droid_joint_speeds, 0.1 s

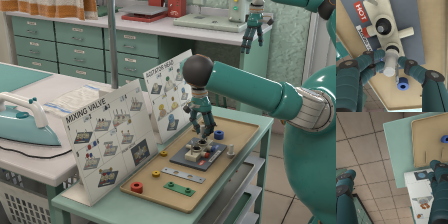R joints -39 147 70 78 127 -99 -57, 453 -273 323, 0 0 -100, 0 100 0, 126, tips 0 -75 146, 12 74 147, -12 74 147. L joints 115 63 -103 108 -68 70 48, 424 160 89, -9 -4 -100, 97 -22 -8, 21, tips 0 19 145, 12 -20 147, -12 -18 146. Torso joints 472. Base. Camera -342 1385 798, 55 -73 -40, -80 -61 0

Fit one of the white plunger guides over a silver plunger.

[0.00, 0.01, 0.00, 0.00, 0.00, 0.00, 0.01, 0.00, 0.000, 0.000, 0.000, 0.000, 0.000, 0.000, 0.000, 0.000, 0.000, -0.09, -0.02, -0.03, 0.00, -0.08, -0.08, 0.00, 0.96, 0.000, 0.000, 0.000, 0.000, 0.000, 0.000, 0.000, 0.000, 0.000, 0.000, 0.000, 0.000, 0.00]
